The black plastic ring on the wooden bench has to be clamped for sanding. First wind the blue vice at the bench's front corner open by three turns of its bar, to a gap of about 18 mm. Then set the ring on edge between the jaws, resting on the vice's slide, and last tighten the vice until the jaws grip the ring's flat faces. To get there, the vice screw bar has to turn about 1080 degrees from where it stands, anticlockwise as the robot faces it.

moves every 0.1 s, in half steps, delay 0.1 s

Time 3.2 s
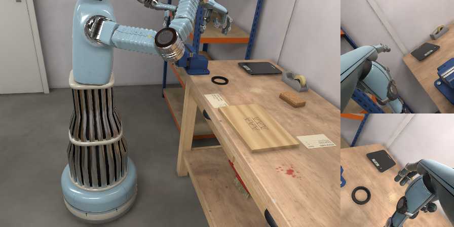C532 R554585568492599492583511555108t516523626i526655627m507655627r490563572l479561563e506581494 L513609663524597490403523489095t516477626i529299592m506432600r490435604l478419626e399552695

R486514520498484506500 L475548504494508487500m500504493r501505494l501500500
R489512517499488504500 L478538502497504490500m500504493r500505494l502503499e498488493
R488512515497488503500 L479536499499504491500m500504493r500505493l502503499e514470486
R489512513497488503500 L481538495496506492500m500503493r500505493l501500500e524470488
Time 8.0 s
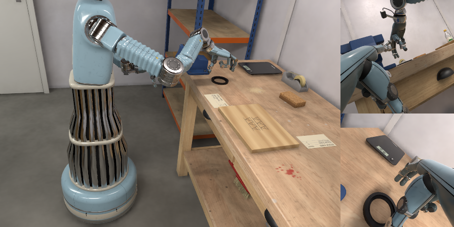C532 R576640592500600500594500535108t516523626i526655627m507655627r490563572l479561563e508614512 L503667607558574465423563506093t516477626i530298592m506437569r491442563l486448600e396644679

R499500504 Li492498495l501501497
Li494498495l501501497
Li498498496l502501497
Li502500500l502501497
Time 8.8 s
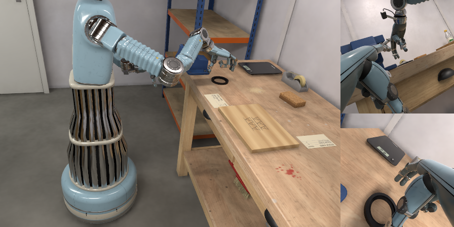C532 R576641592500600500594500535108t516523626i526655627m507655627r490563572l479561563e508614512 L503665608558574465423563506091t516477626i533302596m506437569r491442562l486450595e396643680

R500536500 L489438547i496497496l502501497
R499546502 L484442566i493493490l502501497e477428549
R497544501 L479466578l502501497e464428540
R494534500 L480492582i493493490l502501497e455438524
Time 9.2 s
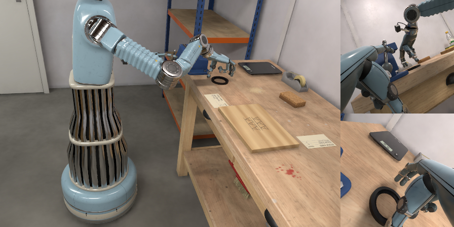C532 R576650592500600500594500535108t516523626i526655627m507655627r490563572l479561563e506619512 L498655622557574466423563508091t516477626i533301595m506437569r491442562l486450593e391628690

R481522493 L479522578i493493490l502501497e460456511
R466510487 L479544569i493494490l502500497e474472505
R455506483 L481566551i492497495l502500497e492496499
R449502481 L486580531i491502503l502500496
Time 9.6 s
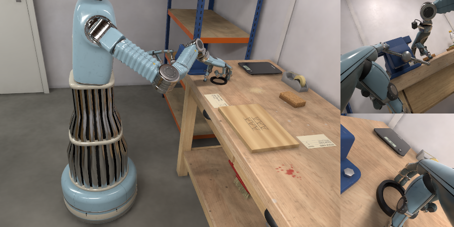C532 R568653589501600500594499535108t516523626i526655627m507655627r490563572l479561563e503622508 L494665634559573465424564507095t516477626i529293582m506437569r491442562l485450591e386621693

R448500480e483500466 L494586504i491506510l502501496
R448500480 L499586480i493506510l502501496
R448500480 L505576457i498506510l503501496
R448500480 L512560438i505506511
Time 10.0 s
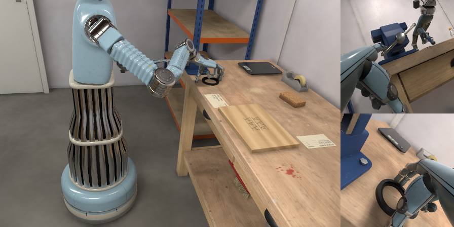C532 R558653586501600500594499535108t516523626i526655627m507655627r490563572l479561563e499623501 L495679631560572465424565505095t516477626i522295585m506437569r491442562l485451589e389632687

R449500477 L518534423i507506511l503500496
R447500476 L521510414i507507511
R451498477 L522482419i507506509l503500496
R456498481 L518460428i508504506l503500496e473546436
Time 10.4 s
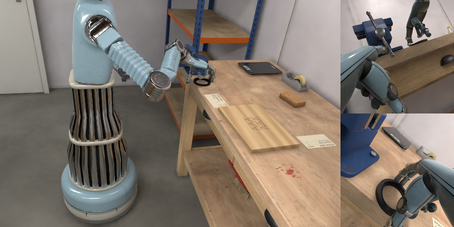C532 R545652581501600500594499535108t516523626i526655627m507655627r490563572l479561563e495624495 L500680613559573465423564503091t516477626i523302597m506437569r491442562l485451587e390644676

R467500486 L513438447e464536437
R479500492 L508422467i508498496l503500496e470518459
R491500496 L501412492i509497495l503500496e491490507
R496500500 L496414516i509495493e509466550
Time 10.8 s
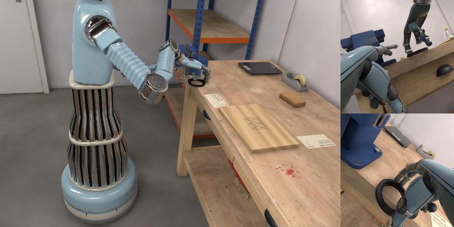C532 R542653579500600500594500535108t516523626i526655627m507655627r490563572l479561563e493624492 L501667608557574465422562505089t516477626i529307603m506437569r491442562l484451584e384648668

L497438518i506493491l503500496e512468547
L501472509i499493490
L499494502i493493490l502500496
Li493494491l502500496
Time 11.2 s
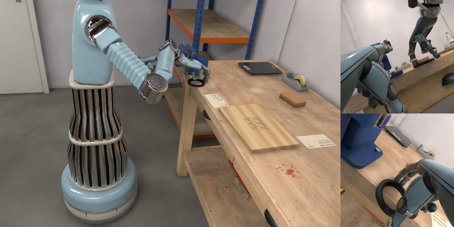C532 R541653579500600500594500535108t516523626i526655627m507655627r490563572l479561563e493624492 L501659610558574465423563506093t516477626i532299592m506437569r491442562l484451581e386644675

Li493494491
Li492498495l502500496
Li493498496
Li494499498l502499496
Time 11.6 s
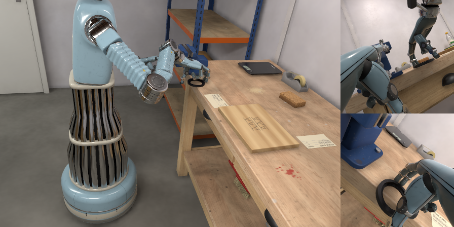C532 R541653579500600500594500535108t516523626i526655627m507655627r490563572l479561563e493624492 L500659610558574465423564506094t516477626i526296587m506437569r491442562l484451578e385644674

R501500498 Li498502503
Li502503506l502499497
Rt500501500i500499500m500499500 Li506504507l502499496
R502494501t500508502i500488500m500488500 L497490520i508505506
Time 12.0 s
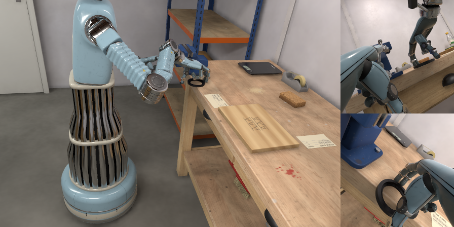C532 R541653579500600500594500535108t516523626i526655627m507655627r490563572l479561563e493624492 L501659611558573465423564506093t516477626i528298591m506437569r491442562l483451575e385644674

R502488501t500510502 L493474548i503501500l502499496
R502480501501498498500t500510500i500488500m500488500 L487476570i497499498l502499497e460458521
R502474501504494495500t500511499i500488500m500488500 L483486581496498499500i493494491l502499497e431478479
R501474498510488491500t500511499i500488500m500488500 L482510577496496500500i493493490l502499497
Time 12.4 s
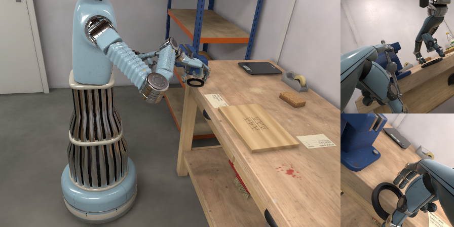C532 R542649579502600502593498537087t516536627i526639627m506639627r490563572l479561563e493623491 L498655623558574465423564508091t516477626i536302596m506437569r491442562l483450571e377637677

R498484493514480486500t500507500i500488500m500488500 L482532566i493493490l501499497e421562351
R500492489517476483500i500488500m500488500 L482546555i492496495l501499497e452556360
R499496487520472480500i500488500m500488500 L484558543i492501502l501499497
R496498488524468475500t500504499i500490500m500489500 L488576527i491505509l502499497
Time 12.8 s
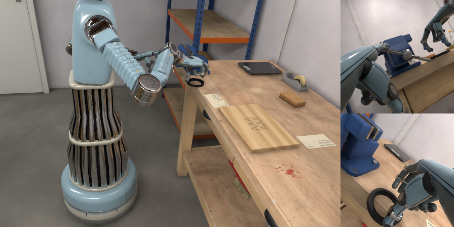C532 R542646578514597517582478554062t516542628i526621627m506621627r490563572l479561563e483620479 L494665635558573465424564507095t516477626i531294584m506437569r491442562l482449568e366648650

R495500485527464474500t500509500i500495500m500495500l501500500 L494584504i491506510l502499497
R496500483527464474500t500512500i500497500m500497500 L501584481i491506510l502499497
R496500482529464474500t500512500 L509574459i494506510l501499497
R498500482529464474500t500512499 L514558439i500507510l501499497
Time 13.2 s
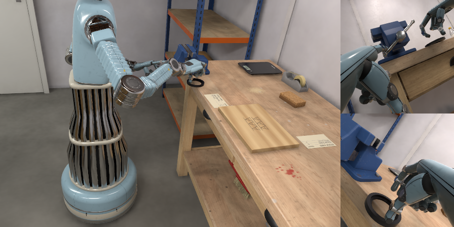C532 R542645576525587542558452566045t516555628i526617627m506617627r490563572l480561563e470617469 L495681629559573465424565505093t516477626i521297590m506437569r491442562l481448565e370654635

R498502482527464474500t500502500i500497500m500497500r500500498l501500499 L517534425i508505508l501499497e511510470
R498504482527466474500t500503500i499500500m501500500r500500499l501500500 L522510419i508503504l501498497e507506494
R494506481527474474500t500504500i500498500m500498500r500500499l500500499 L521482420i508502502l501498497e503502514
R489512483529484474500t500509499i499496499m500496499r500500496l500500497 L518458428i508500499l501498497e504498536
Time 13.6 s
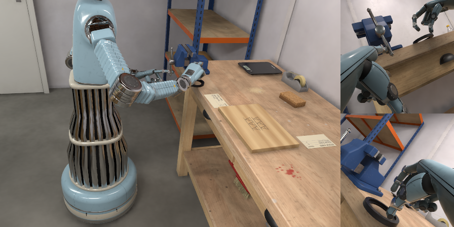C532 R541645573529573562533432566039t516559628i525615627m507616627r491563572l480561562e469617468 L499682615558573465423563504091t516477626i524302596m506437569r491442562l481446562e372656630

R481520487533500474500t500501500i501500500m500499500r500500499l501500500 L516436446i509497495l501498497e507492577
R478524490537514475500t500499500i500503500m500502500r500500501 L511420464i509494491e523484632
R476528489537522475500l501500502 L504412489i509494491l500498497e540468667
R476530491537526475500 L497412514i507494490e543454655
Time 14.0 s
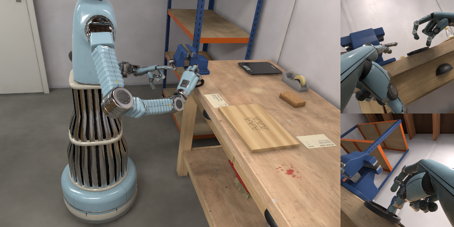C532 R537649570548544576519410540038t516562627i525616627m507616627r491563572l480561562e457637476 L501666608557574465422562505091t516477626i533302596m506437569r491442562l480444559e377652655

R475532493539526476500 L490424539501502496500i504494490l500498498e521446610
R475532493539524476500 L485438558i496493490l501498498e490446567
R477530498537522475500 L482460572i493494491e457460518
R481528499534522478500 L479486580
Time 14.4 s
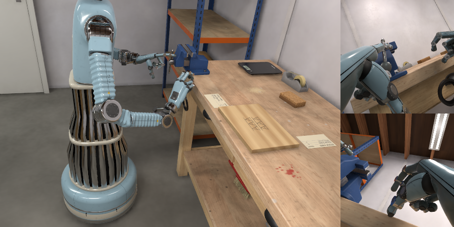C532 R533653568565515574508401514038t516562627i525617627m507616627r491563572l480561562e447654493 L497655618557574465423563507093t516477626i537298589m506437569r491441562l479442557e377640673

R487520500525516484500 L479514580i492499499l501500499
R491512501516510491500 L479538573i491502503
R497506503508506496500 L482562559i491505509
R499504502 L484572543i491506510
